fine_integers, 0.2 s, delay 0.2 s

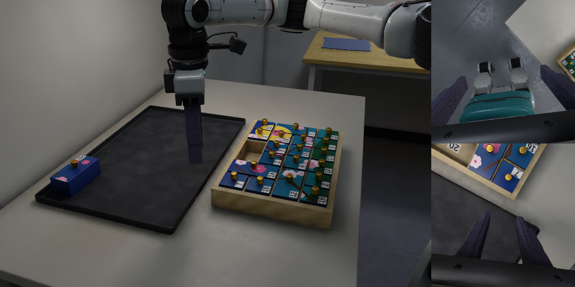R 363 -497 120, -2 3 -100, 55 83 1, 44. L 301 -53 362, 0 0 -100, 0 -100 0, 128. Base. Camera 698 57 484, -50 -72 -48, -82 57 -1
36289,-49677,11973,-9008,-29775,-270,4444,30077,-5276,36243,31391,31,21,12800,0,0,0

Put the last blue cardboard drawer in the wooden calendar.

43362,-57320,11924,-9427,-31159,501,4444,30082,-5284,36236,31397,31,5,12800,-5,-4,-3
